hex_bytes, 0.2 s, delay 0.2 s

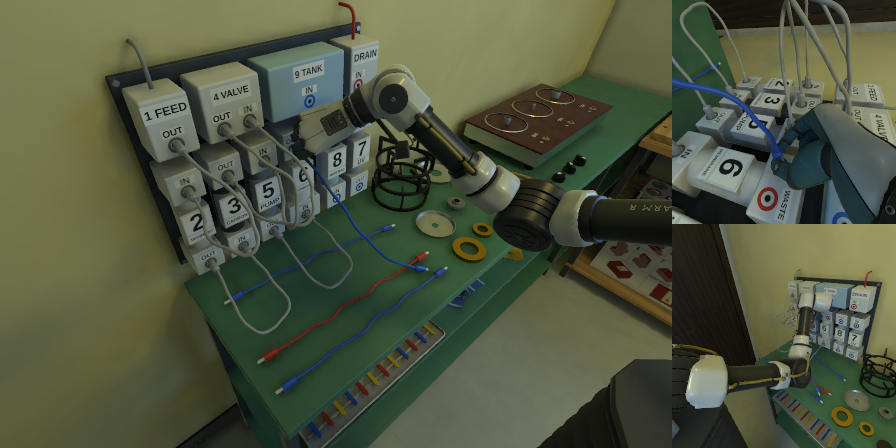R -64 393 649, -51 68 53, -72 1 -69, 2, tips 16 35 123, 18 59 125, 6 45 63, -10 42 56, -22 41 51. Base. Camera 1481, 1 67 74, 100 -1 0

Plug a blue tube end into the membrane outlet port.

800800800800800800FF5800800800800800800800800800800800800800800800800800800
